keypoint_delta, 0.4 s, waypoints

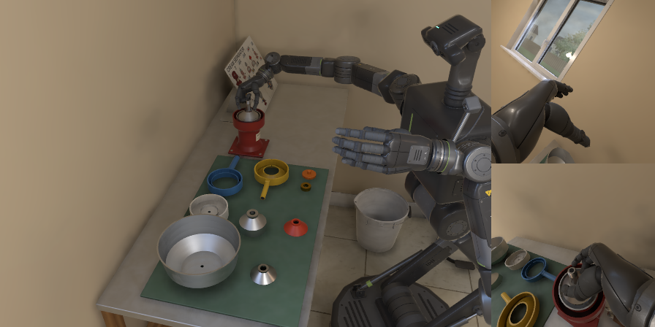R -23 865 1585, -6 66 -75, -100 -1 6, 29, tips 15 16 125, 15 76 126, 6 44 69, -10 41 60, -22 40 55. L 196 462 729, -76 10 64, 63 36 69, 96, tips 15 12 123, 21 -106 124, 4 -106 125, -13 -107 122, -28 -104 102. Base. Camera 1064, -2 59 81, 100 3 0

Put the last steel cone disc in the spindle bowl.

R500500500495500500504500499t500501500i500500499m500500504r500499505l500500503 L500500500500500500500500500 B500500500
